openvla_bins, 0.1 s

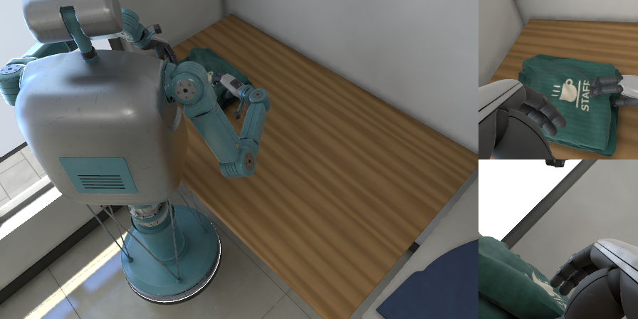R -76 -281 1485, -44 2 90, -52 -82 -23, 44, tips 15 17 125, 21 76 126, 4 77 125. L -234 -317 1303, 41 79 46, -13 55 -82, 44, tips 15 -17 124, 22 -76 125, 4 -76 125. Base. Camera 1888, -6 -59 -80

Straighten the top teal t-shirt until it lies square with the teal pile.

128 128 128 129 127 128 117 128 128 128 128 128 128 128 128 128 128 128 128 128 128 128 117 128 128 128 128 128 128 128 128 128 128 128 128
